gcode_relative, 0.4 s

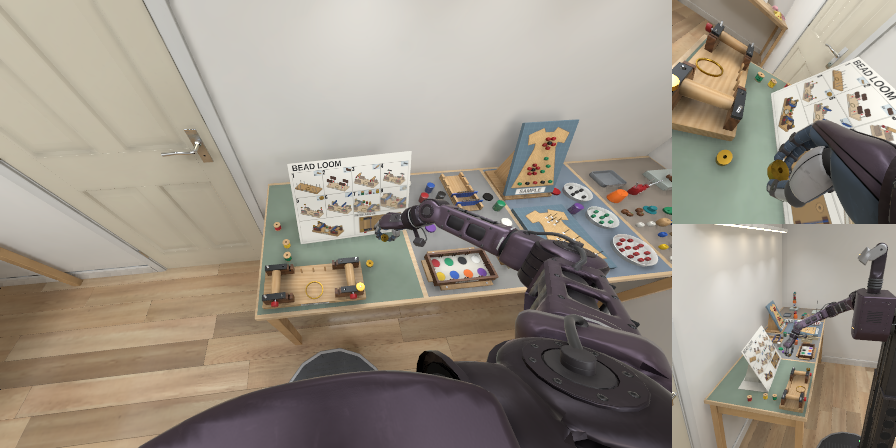R 484 -227 115, 0 0 -100, 55 83 0, 19, tips 12 23 104, 20 56 105, 5 55 105, -9 35 47, -18 34 43. Base. Head -8 55. Camera 122 -13 747, 57 -8 -82, -14 -99 0

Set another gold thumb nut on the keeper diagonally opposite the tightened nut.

G91 G1 X-0.4 Y-2.0 Z-0.3 A0.1 B0.0 C0.0 S4.5
M100 (base) 0.0 13.9 1.9
